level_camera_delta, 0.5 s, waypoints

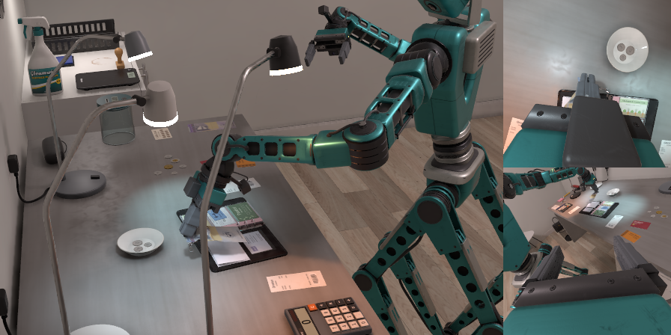R 196 652 2043, -31 34 -89, -91 15 38, 94. L -165 820 1373, -47 87 -17, -32 0 95, 2. Camera 905, -1 44 90, 100 3 0

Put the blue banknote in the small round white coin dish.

R500500500 L447475512499498508503
